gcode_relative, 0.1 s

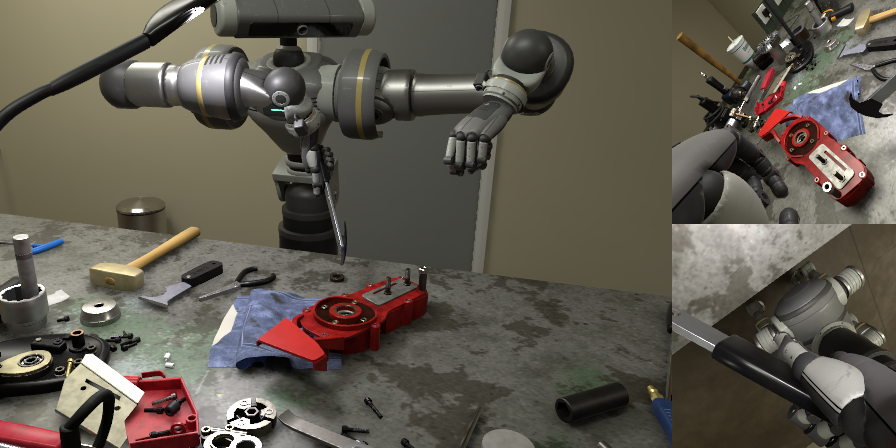R 394 196 149, -36 81 -46, -23 -55 -80, 0, tips 55 81 66, 19 36 55, 4 37 53, -10 37 49, -24 38 44. L 566 433 207, 0 0 -100, -79 61 0, 3, tips 14 -28 90, 15 -51 92, 5 -37 62, -8 -34 56, -18 -33 50. Camera 1464 483 445, -90 -26 -34, -28 96 1

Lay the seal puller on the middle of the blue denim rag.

T1 G91 G1 X1.1 Y-4.9 Z-3.9 A0.2 B-1.7 C1.5 S0.0
T2 G91 G1 X0.1 Y-0.1 Z0.0 A0.0 B0.0 C0.0 S3.1
